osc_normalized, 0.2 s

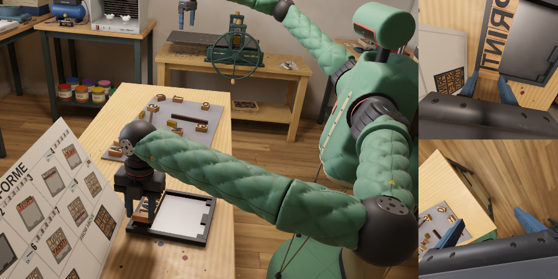R 857 -498 300, 0 0 -100, -22 -98 0, 110. L 694 628 62, 0 0 -100, -100 -1 0, 44. Base. Camera 456 1272 652, 11 -87 -48, -98 -17 8

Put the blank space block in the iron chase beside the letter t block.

[0.000, 0.000, 0.000, 0.000, 0.000, 0.000, -1.00, -0.001, 0.006, -0.031, 0.000, 0.000, 0.000, 0.32, 0.000, 0.000, 0.000]
